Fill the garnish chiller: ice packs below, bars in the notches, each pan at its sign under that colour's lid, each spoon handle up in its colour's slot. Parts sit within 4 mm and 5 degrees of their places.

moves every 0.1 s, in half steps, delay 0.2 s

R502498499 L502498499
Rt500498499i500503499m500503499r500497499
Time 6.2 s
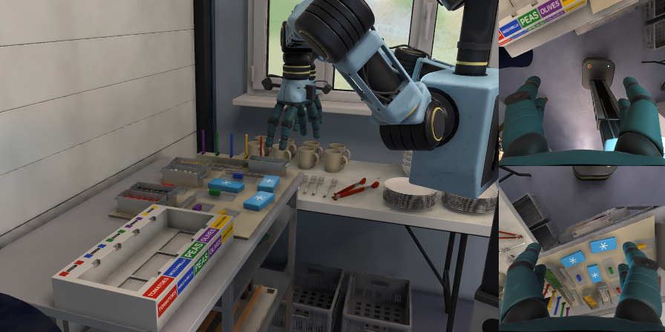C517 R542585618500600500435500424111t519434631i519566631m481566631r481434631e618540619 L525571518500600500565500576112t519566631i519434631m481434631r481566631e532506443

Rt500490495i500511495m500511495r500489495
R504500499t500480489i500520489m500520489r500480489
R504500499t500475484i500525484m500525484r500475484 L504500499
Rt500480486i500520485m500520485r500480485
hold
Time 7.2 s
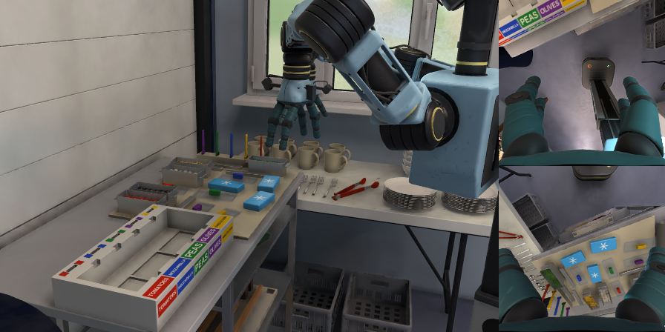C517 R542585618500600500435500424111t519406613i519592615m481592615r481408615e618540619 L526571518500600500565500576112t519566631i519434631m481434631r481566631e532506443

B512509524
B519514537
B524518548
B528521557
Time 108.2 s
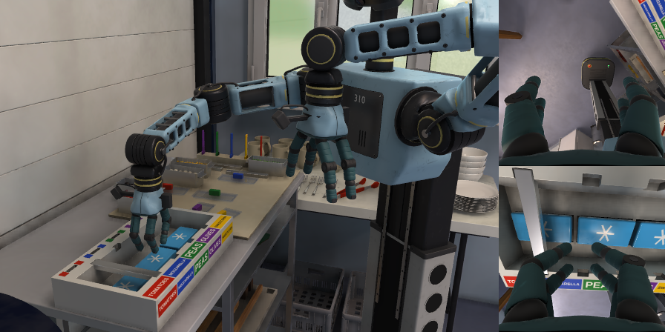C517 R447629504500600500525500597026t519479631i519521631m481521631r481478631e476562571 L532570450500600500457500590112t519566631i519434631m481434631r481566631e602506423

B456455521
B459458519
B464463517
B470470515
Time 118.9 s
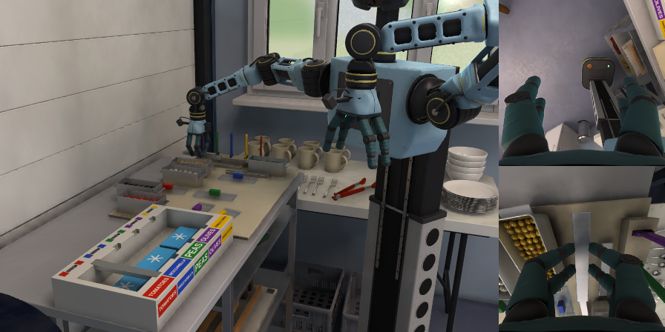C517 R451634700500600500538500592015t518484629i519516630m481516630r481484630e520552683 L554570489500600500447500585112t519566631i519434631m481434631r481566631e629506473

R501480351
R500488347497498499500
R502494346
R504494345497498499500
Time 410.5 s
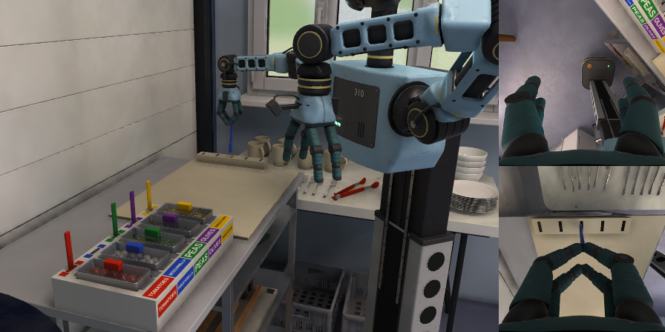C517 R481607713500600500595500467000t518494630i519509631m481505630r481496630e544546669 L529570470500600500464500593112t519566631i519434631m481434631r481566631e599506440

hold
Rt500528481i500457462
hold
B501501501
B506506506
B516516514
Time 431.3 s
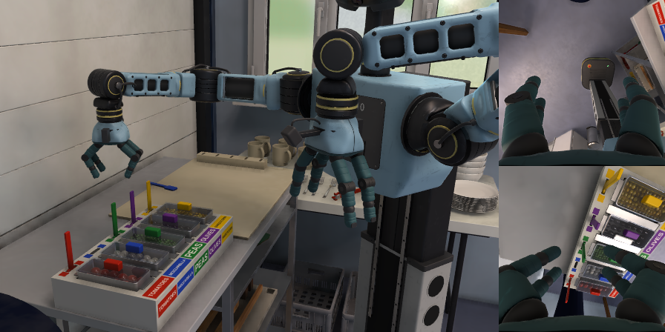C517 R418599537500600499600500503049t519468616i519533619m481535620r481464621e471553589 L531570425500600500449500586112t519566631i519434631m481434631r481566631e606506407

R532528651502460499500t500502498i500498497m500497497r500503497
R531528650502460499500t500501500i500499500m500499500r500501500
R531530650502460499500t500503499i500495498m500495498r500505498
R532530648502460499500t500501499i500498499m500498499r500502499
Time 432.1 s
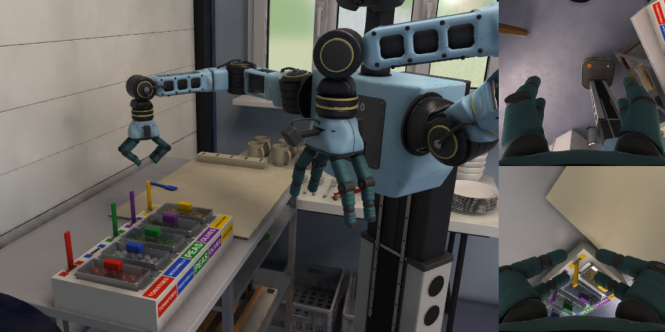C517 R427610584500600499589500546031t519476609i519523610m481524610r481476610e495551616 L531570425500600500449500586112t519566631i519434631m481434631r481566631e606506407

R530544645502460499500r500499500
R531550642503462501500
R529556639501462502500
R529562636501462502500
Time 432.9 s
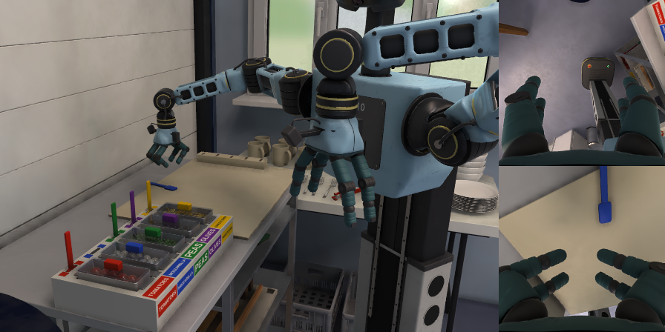C517 R435627629501600499562500578035t519474610i519526610m481526610r481474610e508550623 L531570425500600500449500586112t519566631i519434631m481434631r481566631e605506407

R512580552503486501500
R508566531504492502500
R505544516
R504524507
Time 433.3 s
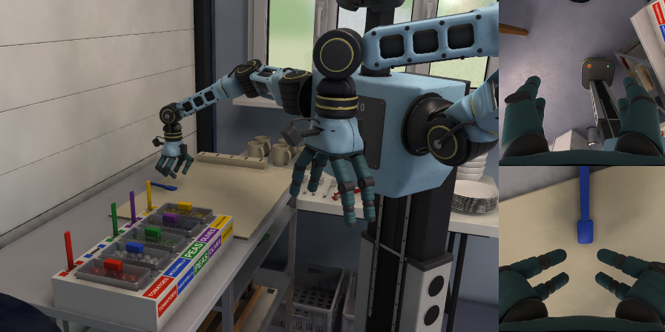C517 R437641641501600499553500585035t519474610i519526610m481526610r481474610e503552621 L531570425500600500449500586112t519566631i519434631m481434631r481566631e605506407

hold
R502502499
hold
hold
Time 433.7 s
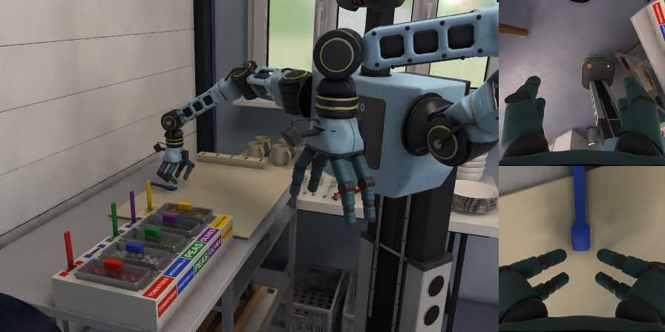C517 R438646643500600500552500585035t519474610i519526610m481526610r481474610e501553620 L531570425500600500449500586112t519566631i519434631m481434631r481566631e606506407

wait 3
R503498498
R502498496
hold
hold
R503498498
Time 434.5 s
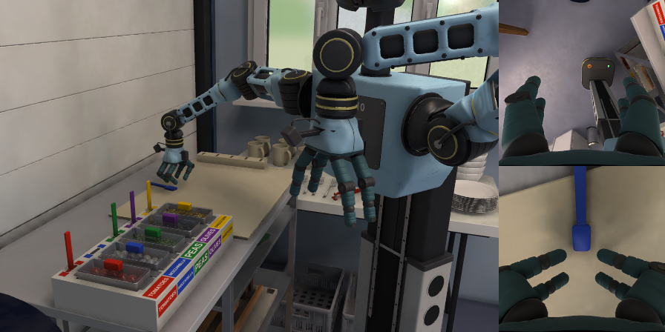C517 R438646642500600500552500585035t519474610i519526610m481526610r481474610e501553620 L531570425500600500449500586112t519566631i519434631m481434631r481566631e605506407

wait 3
R501498502500498500500
R501500504498496501500
hold
R501504502
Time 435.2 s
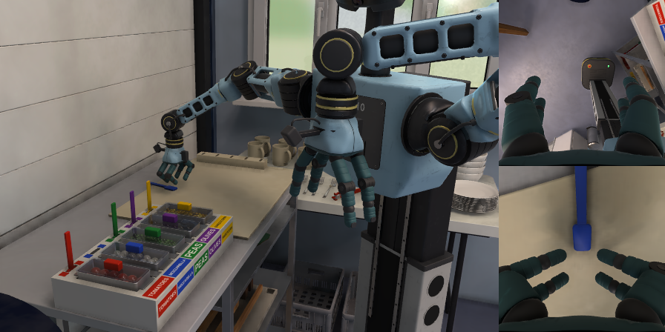C517 R438646642500600500552500585035t519474610i519526610m481526610r481474610e501553620 L531570425500600500449500586112t519566631i519434631m481434631r481566631e605506407

R503510501500500500500
R503518501
R502526499
R502532499
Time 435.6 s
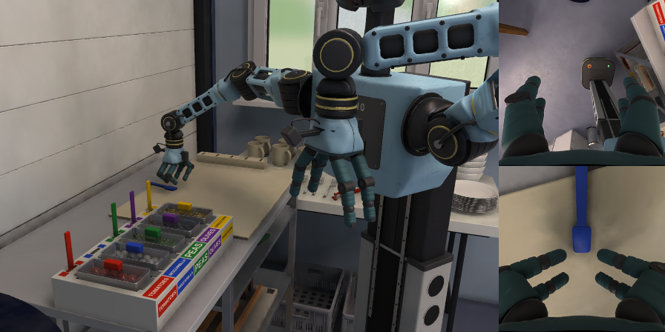C517 R437647643500600500551500586035t519474610i519526610m481526610r481474610e500554619 L531570425500600500449500586112t519566631i519434631m481434631r481566631e605506407

R502534499
R503530501
R503520501
hold
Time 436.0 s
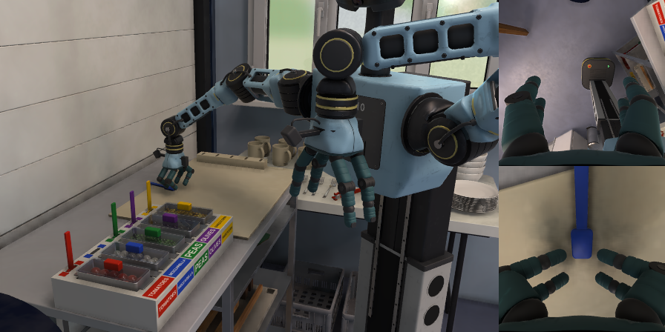C517 R437652643500600500551500586035t519474610i519526610m481526610r481474610e497555617 L531570425500600500449500586112t519566631i519434631m481434631r481566631e605506407

R503504498
hold
hold
Rt500504499i500496499m500496499r500504499
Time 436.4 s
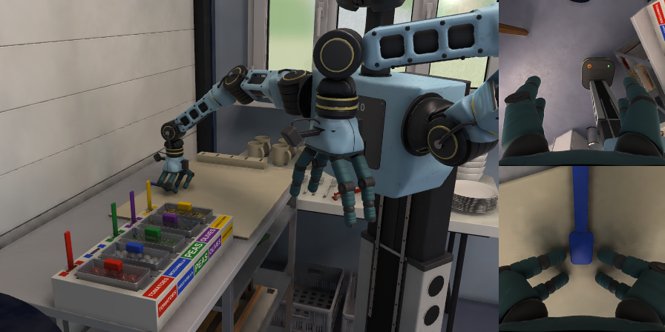C517 R437654643500600500551500586035t519474610i519526610m481526610r481474610e495556616 L531570425500600500449500586112t519566631i519434631m481434631r481566631e606506407

hold
hold
R503500501t500505500i500495500m500495500r500505500
Rt500505500i500495500m500495500r500505500
Rt500505500i500495500m500495500r500505500
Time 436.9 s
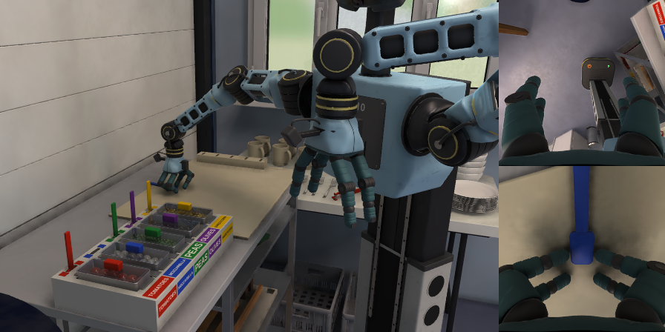C517 R437654643500600500551500586028t519478609i519523609m481523609r481477609e495556616 L531571425500600500449500586112t519566631i519434631m481434631r481566631e605506407

Rt500499500i500501500m500495500r500505500
Ri500501500m500495500r500505500
Rm500495500r500505500
Rm500495500r500505500
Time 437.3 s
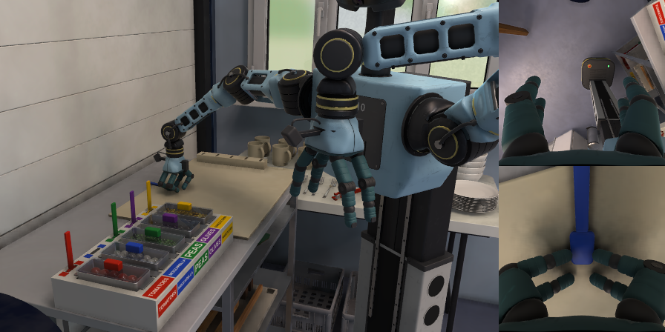C517 R437654643500600500551500586023t519481610i519520609m481517609r481483609e495556616 L531570425500600500449500586112t519566631i519434631m481434631r481566631e605506407

Rm500495500r500505500
Rm500495500r500505500
Rm500495500r500505500
Rm500495500r500505500
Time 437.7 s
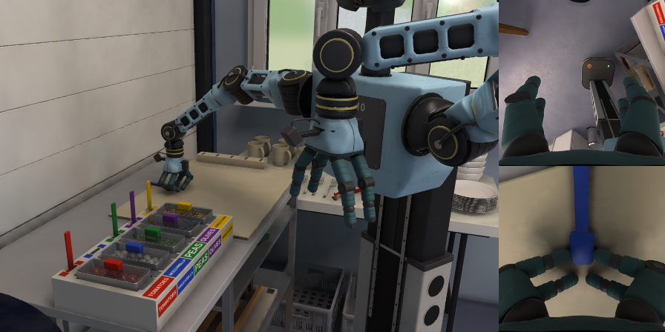C517 R437654643500600500551500586025t519480609i519521609m481512609r481488609e495556616 L531570425500600500449500586112t519566631i519434631m481434631r481566631e605506407

Rm500495500r500505500
Rt500502499i500498499m500499499r500501499
Rt500503499i500495498m500498497r500502497
hold
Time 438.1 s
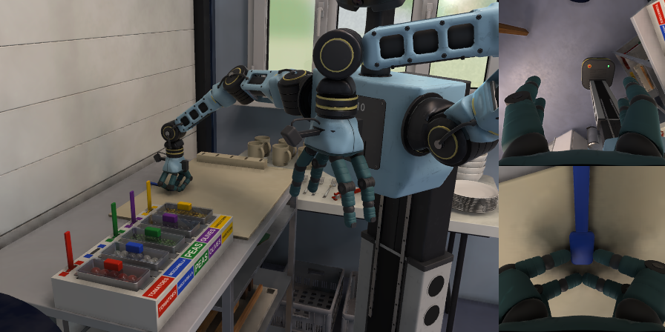C517 R437654643500600500551500586025t519480609i519521609m481507609r481493609e495556616 L531570425500600500449500586112t519566631i519434631m481434631r481566631e605506407

Rt500503499i500495498m500497497r500503497
R502496499
R502494499
R502492499
R502492499m500497499r500503499
hold
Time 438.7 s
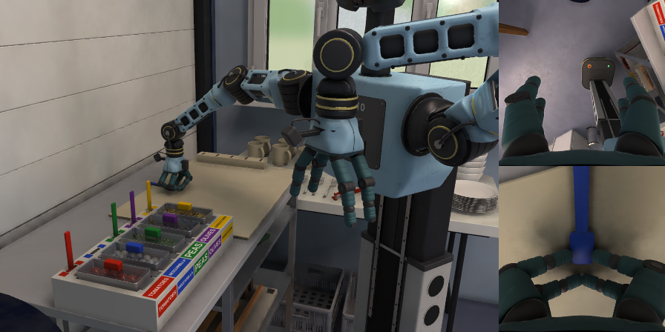C517 R437654643500600500551500586020t519482608i519518608m481506608r481494608e495556616 L531570425500600500449500586112t519566631i519434631m481434631r481566631e605506407

Rt500501500i500498500
hold
Rt500502500m500496498r500504498
Rt500502499i500498499
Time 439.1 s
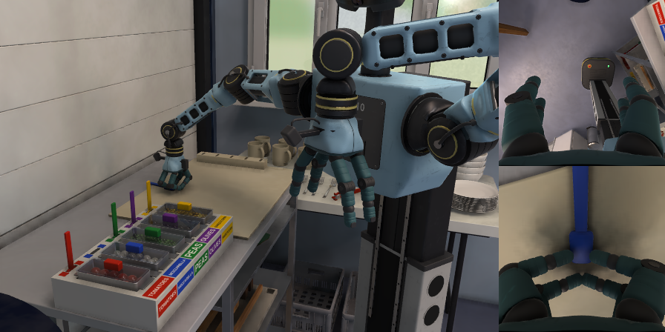C517 R437653643500600500551500586017t519483608i519516607m481506608r481494608e496556617 L531570425500600500449500586112t519566631i519434631m481434631r481566631e605506407

hold
R504498499i500497499
R506498498500498500500
R511498495i500497498
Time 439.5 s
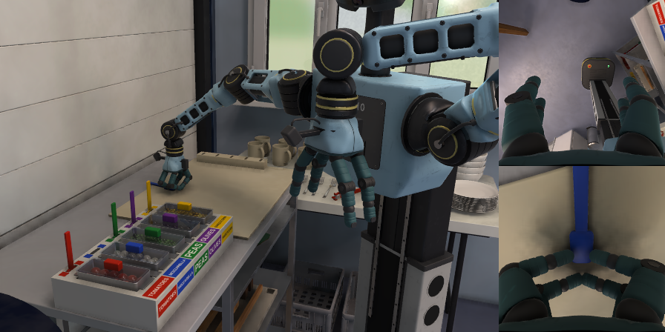C517 R437653643500600500551500586017t519483608i519517608m481506609r481494609e496556617 L531570425500600500449500586112t519566631i519434631m481434631r481566631e605506407

R518498488500494500500
R528498481500490500500
R540498474500486500500e545488521
R550498467500482500500e554486527
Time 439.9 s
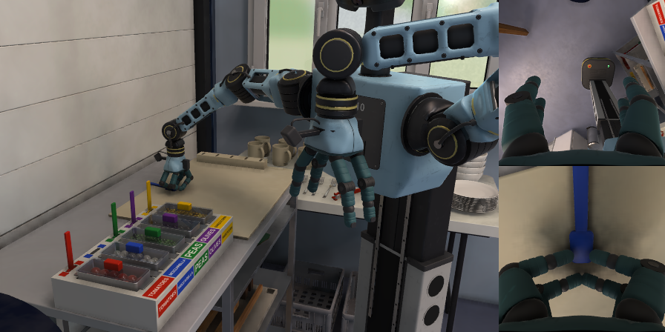C517 R439653642500600500549500587017t519483608i519516608m481506609r481494609e497555617 L531570425500600500449500586112t519566631i519434631m481434631r481566631e605506407

R561498458500478500500
R569498452500474500500
R576496448498472501500
R578496447497472499500
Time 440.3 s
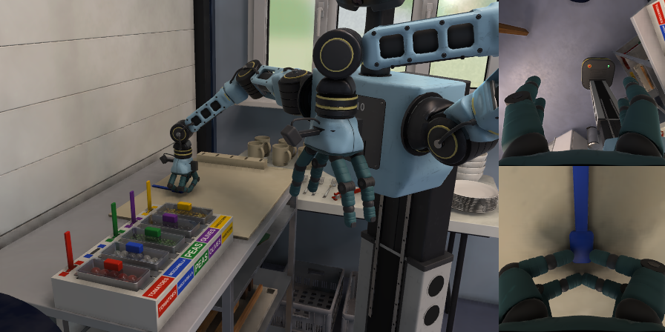C517 R447653637500600500540500592017t519483608i519517608m481506609r481494609e505553622 L531570425500600500449500586112t519566631i519434631m481434631r481566631e605506407

R578498447497472499500
R576498448499472498500e553476511
R571498451499474498500e549480509
R564498458500476500500
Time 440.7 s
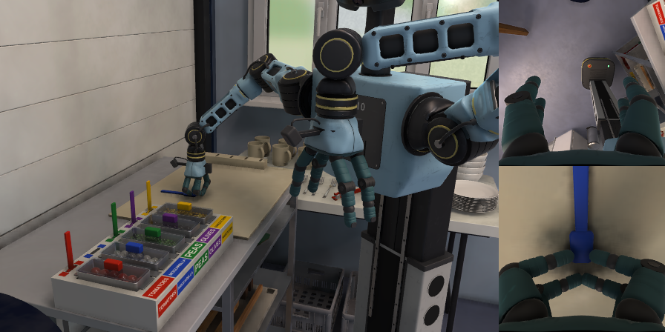C517 R458653628500600500526500597017t519483608i519517608m481506609r481494609e515548625 L531570425500600500449500586112t519566631i519434631m481434631r481566631e605506407

R552498466500480500500
R542498473499486498500
R528498481499490498500
R518498488
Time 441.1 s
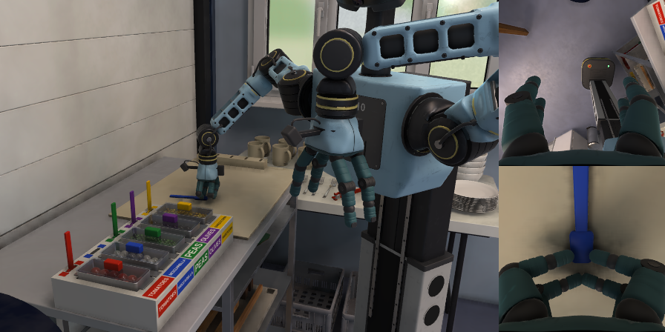C517 R468653622500600501513500599017t519483608i519517608m481506609r481494609e522545626 L532570425500600500449500586112t519566631i519434631m481434631r481566631e605506407

R510500493
R505502497t500501500m500497498r500503498
Ri500499500m500499500r500501500
Rt500499500i500501500m500501500r500499500
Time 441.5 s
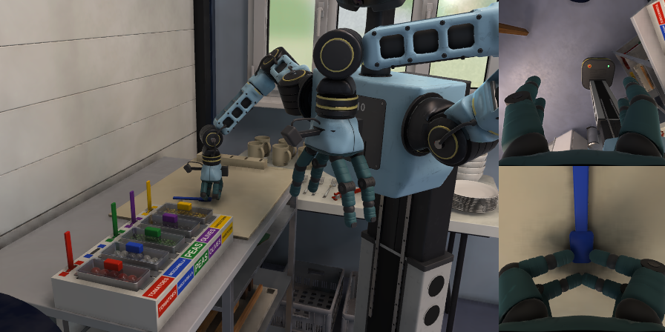C517 R471653620500600500510500600017t519483608i519517608m481506609r481494609e524544626 L531570425500600500449500586112t519566631i519434631m481434631r481566631e605506407

Rt500497500i500504500m500503500r500497500
Rt500494500i500506500m500505499r500495499
Rt500490504i500511504m500518501r500482501
Rt500493502i500507502
Rt500496501m500514501r500486501
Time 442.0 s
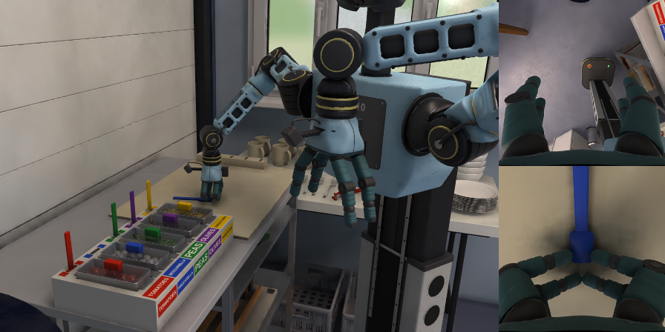C517 R471654620501600500510500600022t519481608i519519608m481509609r481491609e524544626 L531570425500600500449500586112t519566631i519434631m481434631r481566631e605506407

Ri500501500
hold
R503496501
R503484501
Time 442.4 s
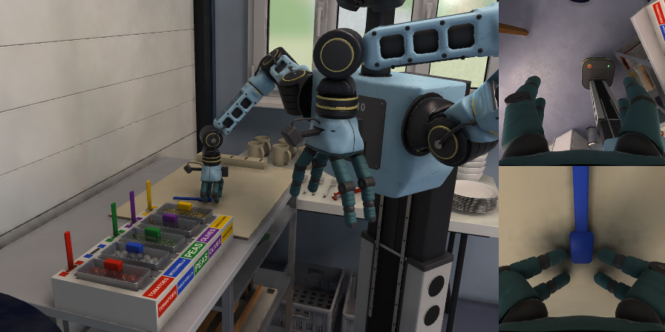C517 R471654620501600500510500600035t519474610i519526610m481525610r481475610e523544626 L531570425500600500449500586112t519566631i519434631m481434631r481566631e605506407

R503472501
R503462498
R503462498
R502472499
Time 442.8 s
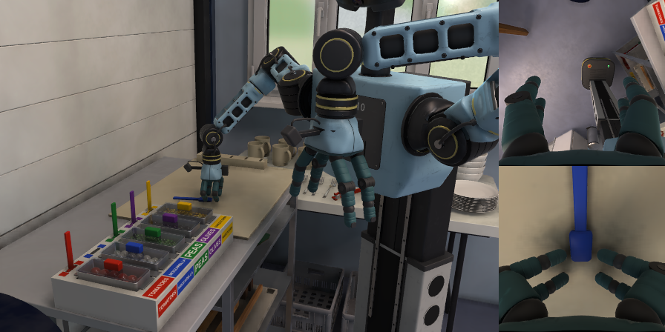C517 R471652620501600500510500600035t519474610i519526610m481526610r481474610e525543626 L531570425500600500449500586112t519566631i519434631m481434631r481566631e605506407

R502484499
hold
hold
hold
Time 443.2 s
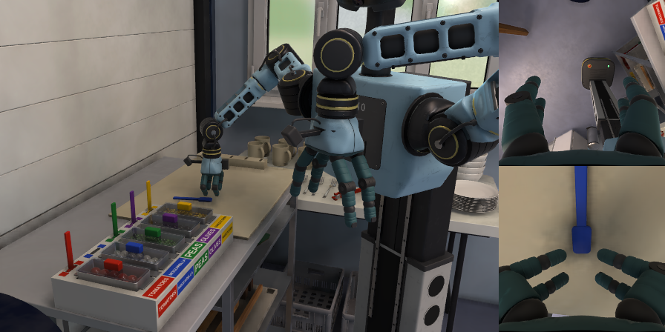C517 R471647620500600500510500600035t519474610i519526610m481526610r481474610e527541626 L532570425500600500449500586112t519566631i519434631m481434631r481566631e605506407

R500484500500504500500t500504499i500496499m500496499r500504499
R497470499500512500500
R493468500500524500500
R488476500499536503500t500504500i500495500m500495500r500504500e507502500
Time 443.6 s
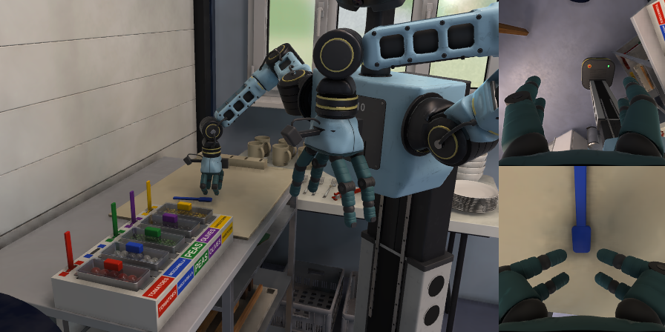C517 R471646620501600500511500599032t519476610i519525610m481525610r481476610e528541626 L531570425500600500449500586112t519566631i519434631m481434631r481566631e605506407

R484486501499546503500t500502499i500497498m500497498r500503498e498508501
R481492500500550500500t500502500i500497500m500497500r500503500e494508502
R481494500500552500500t500502499i500497498m500497498r500503498
R482496502500552500500t500500501i500500501m500500501r500500501
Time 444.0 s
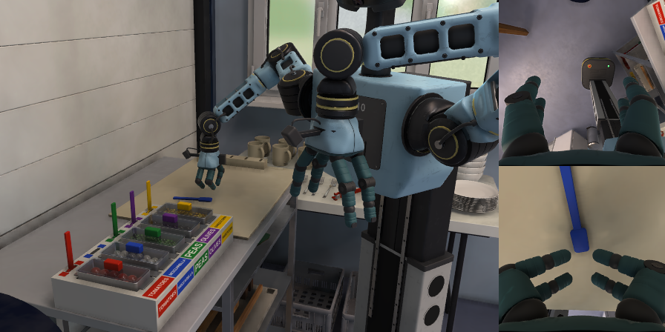C517 R468642620500600500530500595024t519480609i519520609m481520609r481480609e529540626 L532570425500600500449500586112t519566631i519434631m481434631r481566631e605506407

R482496502501550502500t500500501i500500501r500500501
R482496502501550502500i500500501m500501501r500500501
R482496502501550502500
R481496500500552500500
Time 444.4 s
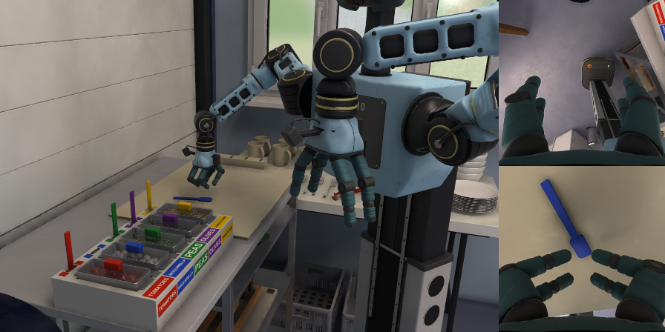C517 R465642621500600500555500583022t519480609i519519609m481519609r481481609e527541626 L531570425500600500449500586112t519566631i519434631m481434631r481566631e605506407

R481498500500552500500e486510500
R481498500500552500500
R482498502501552502500
R482496502501552502500
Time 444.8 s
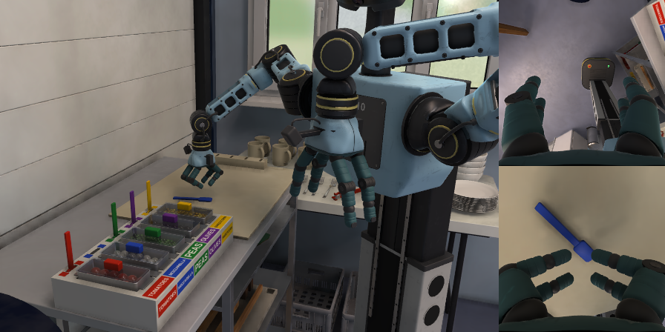C517 R462642621500600500577500564022t519480610i519519609m481519609r481481609e524542626 L531570425500600500449500586112t519566631i519434631m481434631r481566631e605506407

R482496502501550502500
R484496501500550500500
R482496502500550500500
R481496500500552500500
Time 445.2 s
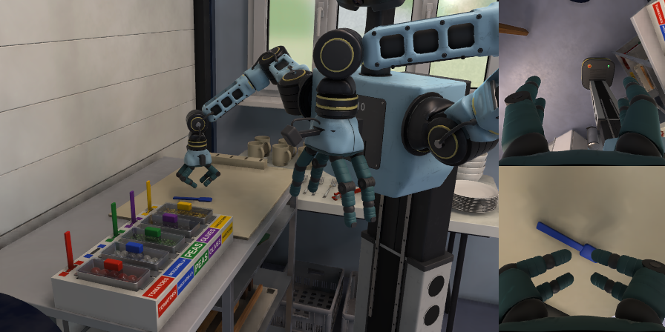C517 R459641621500600500591500540022t519480610i519519609m481519609r481481609e522543626 L531570425500600500449500586112t519566631i519434631m481434631r481566631e605506407

R481496500500552500500e487510499
R482496502500552500500
R484496501500550500500
R484498501501550502500
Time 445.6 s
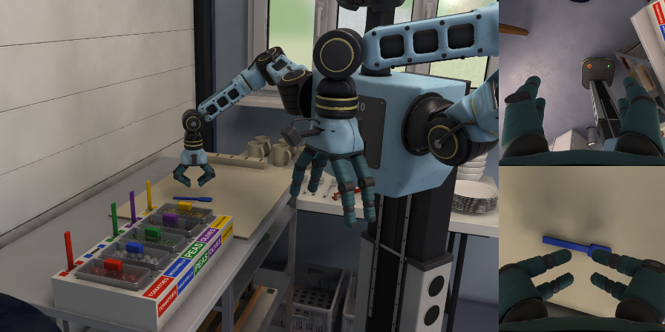C517 R455641622500600500599500513022t519480610i519519609m481519609r481481609e519543625 L531570425500600500449500586112t519566631i519434631m481434631r481566631e605506407

R482496502501550502500
R481496500501552502500
R481496500500552500500
R482498502500552500500
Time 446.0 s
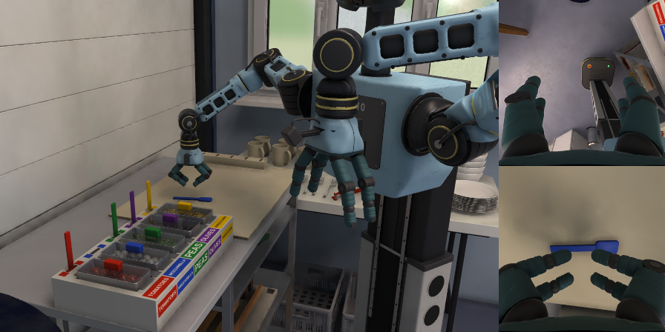C517 R452641622500600500599500485022t519480610i519519609m481519609r481481609e517544625 L531570425500600500449500586112t519566631i519434631m481434631r481566631e605506407

R484496501500552500500
R482496502500550500500
R483496499500550500500
R482496502500550500500e486510497
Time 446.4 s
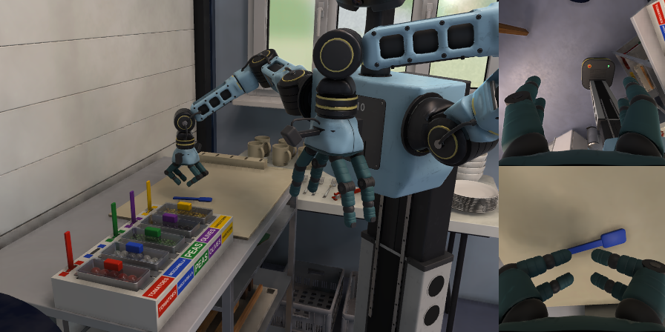C517 R449640622500600500591500458022t519480610i519519609m481519609r481481609e514545624 L531570425500600500449500586112t519566631i519434631m481434631r481566631e605506407

R484496501501552502500e489510498
R482496502501552502500e489510498
R482496502501552502500
R484496501500552500500
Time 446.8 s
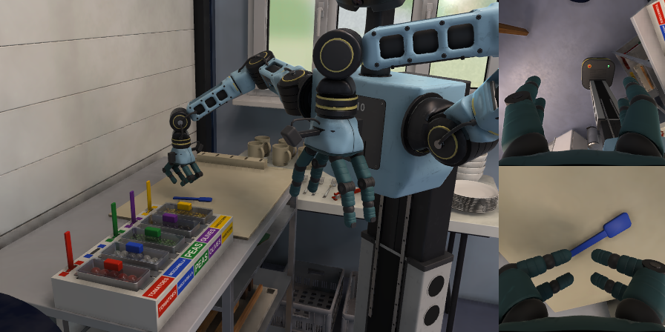C517 R446640622500600500575500434022t519480610i519519609m481519609r481481609e512546624 L531571425500600500449500586112t519566631i519434631m481434631r481566631e605506407

R484496501500550500500
R484496501500550500500
R482496502500550500500
R481496500500552500500
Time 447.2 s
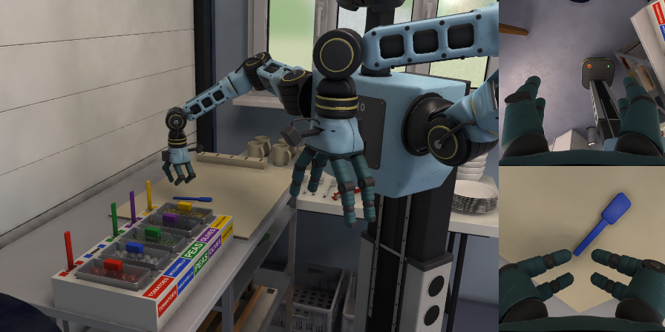C517 R443640623501600500554500416022t519480610i519519609m481519609r481481609e510547623 L531570425500600500449500586112t519566631i519434631m481434631r481566631e605506407

R481496500501552502500
R483498499501552502500
R484502501501550502500
R484504501500548500500
